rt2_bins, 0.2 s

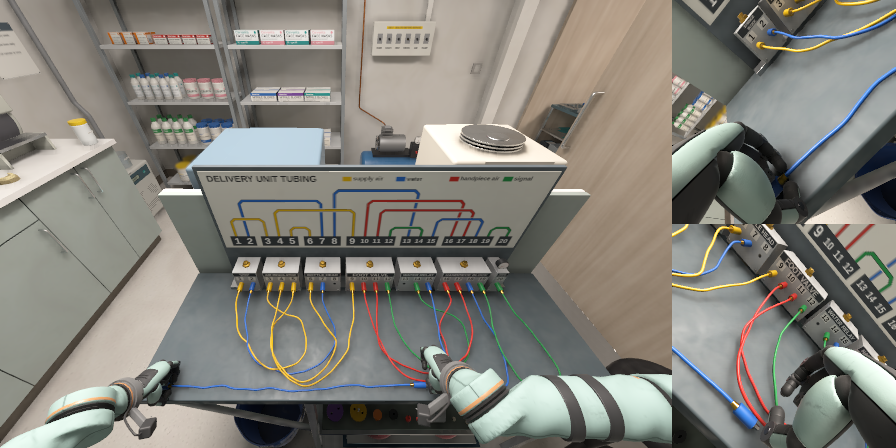R 294 -194 57, 0 0 -100, 100 2 0, 6, tips 15 26 90, 15 53 92, 6 36 62. L 289 372 -2, 0 0 -100, -100 1 0, 6, tips 15 -26 90, 15 -53 92, 5 -36 62. Base. Head 0 38. Camera 91 0 643, 77 0 -64, 0 -100 0

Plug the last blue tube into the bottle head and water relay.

0 128 128 128 128 128 128 237 128 128 128 128 128 128 128 128 128 128 128 128 128 128 128 254 128 126 128 129 132 128 128 128 128 128 128 128 128 128
